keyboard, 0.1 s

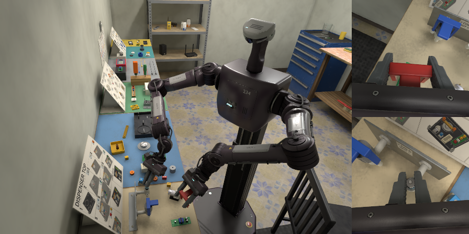R -107 911 720, -41 80 -45, -74 -1 67, 12. L 57 860 600, -57 74 -34, -52 0 86, 54. Base. Camera 1037, 2 58 82, 100 -4 0

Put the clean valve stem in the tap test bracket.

R> f2 x11 L> x10
